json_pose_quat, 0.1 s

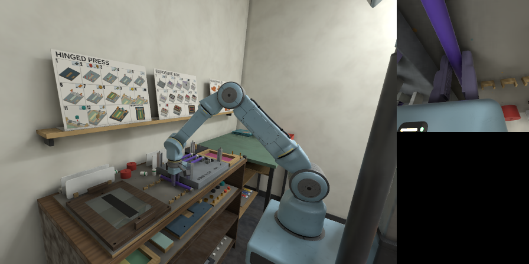R 577 118 829, -1 0 -100, 1 100 0, 15. Base. Camera 63 704 1254, 54 -81 -21, -82 -57 6
{"arm": {"position": [0.577, 0.118, 0.829], "rotation": [0.004, -0.004, -1.000, 0.000], "gripper": 0.015}, "base": [0.000, 0.000, 0.000]}

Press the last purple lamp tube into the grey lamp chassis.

{"arm": {"rotation": [0.003, -0.004, -1.000, 0.000], "gripper": 0.000}}
